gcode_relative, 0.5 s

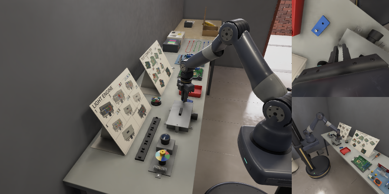R 410 -383 72, 1 0 -100, -57 82 -1, 16. Base. Camera 508 721 771, 11 -84 -53, -99 -11 -2

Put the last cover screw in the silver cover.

G91 G1 X-5.2 Y-24.8 Z56.3 A-0.1 B0.5 C24.1 S18.5
